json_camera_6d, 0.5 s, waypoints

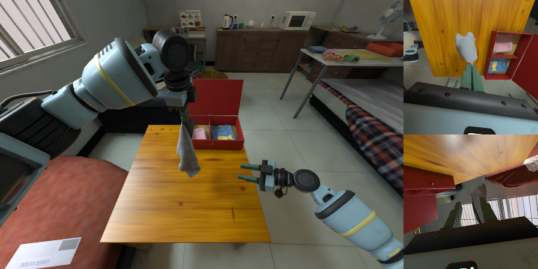R 168 154 560, -85 -1 53, -41 65 -64, 42. L -56 -59 465, 6 63 78, 18 -77 61, 2. Base. Head 0 45. Camera 1234, 0 -71 -71
{"right": {"position": [0.168, 0.154, 0.560], "rotation": [0.333, 0.760, 0.559, -0.407, 0.650, -0.641], "gripper": 0.042}, "left": {"position": [-0.056, -0.059, 0.465], "rotation": [-0.981, -0.108, 0.161, 0.184, -0.772, 0.608], "gripper": 0.002}, "base": [0.000, 0.000, 0.000], "head": [0.001, 0.787]}

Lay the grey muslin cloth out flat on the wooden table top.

{"right": {"position": [0.138, 0.132, 0.567], "rotation": [-0.016, 0.703, 0.711, -0.427, 0.638, -0.641], "gripper": 0.045}, "left": {"position": [-0.056, -0.059, 0.464], "rotation": [-0.904, -0.298, 0.308, 0.425, -0.714, 0.556], "gripper": 0.001}, "base": [0.000, 0.000, 0.000], "head": [0.003, 0.787]}
